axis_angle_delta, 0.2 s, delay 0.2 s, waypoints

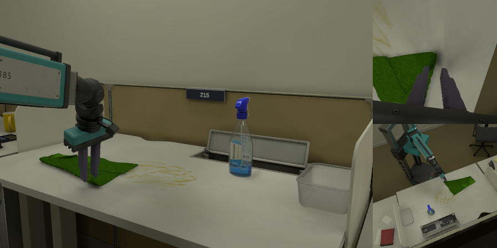R 591 -265 37, 36 7 -93, -57 80 -16, 24. Camera -429 -334 372, 96 -21 -18, -21 -98 0

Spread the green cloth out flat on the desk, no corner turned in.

position: 5.3 0.9 5.0; rotation: 0.45 0.11 0.88 6.2
